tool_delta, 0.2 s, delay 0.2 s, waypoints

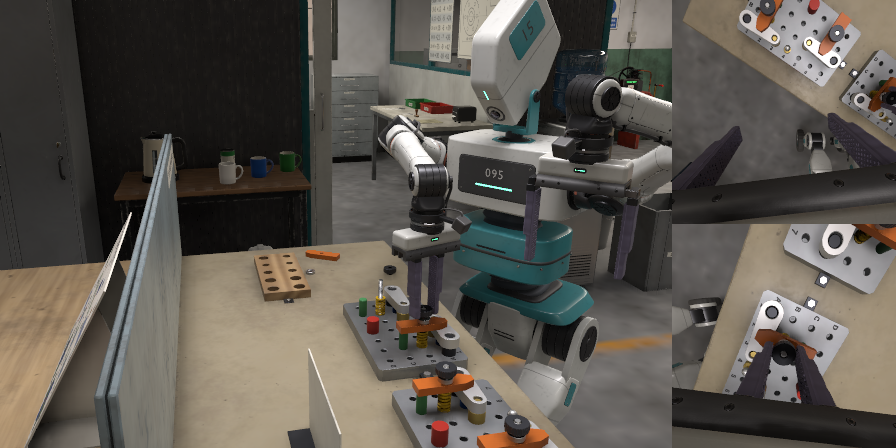R 171 520 1089, 0 100 -1, -87 0 -49, 33. L 378 350 910, 0 100 0, -81 0 58, 128. Base. Camera 1476, 0 30 95, 100 0 0

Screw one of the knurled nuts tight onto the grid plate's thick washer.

R501500499500500518490 L500500500 B500500500
